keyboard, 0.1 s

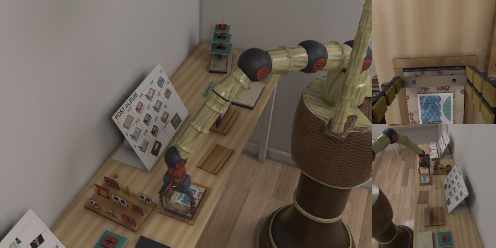R -48 1401 1060, 1 100 0, -91 1 41, 103. Base. Camera 1447, -1 67 74, 100 1 0

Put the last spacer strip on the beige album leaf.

> f3 x13
